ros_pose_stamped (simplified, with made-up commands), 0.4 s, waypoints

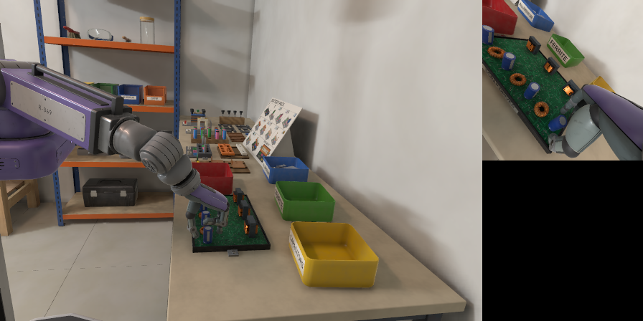R 509 -301 41, 0 0 -100, 99 15 0, 24, tips 15 17 122, 15 75 123, 6 37 86, -9 31 79, -18 32 70. Base. Camera 372 -958 417, 28 92 -28, 96 -28 6
pose: {position: {x: 0.5091, y: -0.3014, z: 0.0414}, orientation: {x: 0.651, y: 0.759, z: 0.000, w: 0.000}}
gripper: {position: 0.0238}
thumb: {thumb_x: 0.0154, thumb_y: 0.0169, thumb_z: 0.1219}
index: {index_x: 0.0152, index_y: 0.0747, index_z: 0.1229}
middle: {middle_x: 0.0064, middle_y: 0.0366, middle_z: 0.0863}
ring: {ring_x: -0.0087, ring_y: 0.0315, ring_z: 0.0786}
little: {little_x: -0.0181, little_y: 0.0323, little_z: 0.0703}
base: {forward: 0.0000, left: 0.0000, turn_left: 0.000}

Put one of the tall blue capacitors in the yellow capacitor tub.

pose: {position: {x: 0.5091, y: -0.3014, z: 0.0414}, orientation: {x: 0.651, y: 0.759, z: 0.000, w: 0.001}}
gripper: {position: 0.0173}
thumb: {thumb_x: 0.0155, thumb_y: 0.0204, thumb_z: 0.1219}
index: {index_x: 0.0153, index_y: 0.0692, index_z: 0.1229}
ring: {ring_x: -0.0087, ring_y: 0.0312, ring_z: 0.0780}
little: {little_x: -0.0177, little_y: 0.0327, little_z: 0.0699}
base: {forward: 0.0000, left: 0.0001, turn_left: 0.000}
